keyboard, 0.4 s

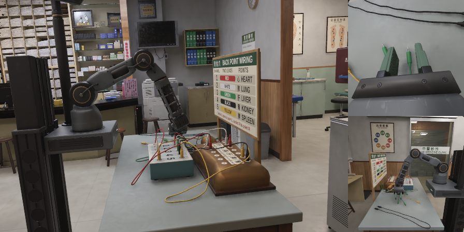R -8 338 1466, -12 50 86, 99 1 13, 36. Base. Camera 390, -1 16 99, 100 6 0

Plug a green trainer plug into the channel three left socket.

> f9 w1 x11
